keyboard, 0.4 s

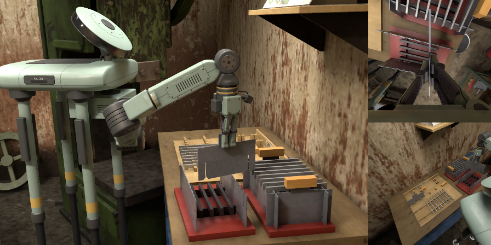R 122 371 1152, 0 100 1, 38 0 -93, 3. Base. Camera 630, -1 26 97, 100 3 0

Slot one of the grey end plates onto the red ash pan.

> a25 f9 s73 e11 x3
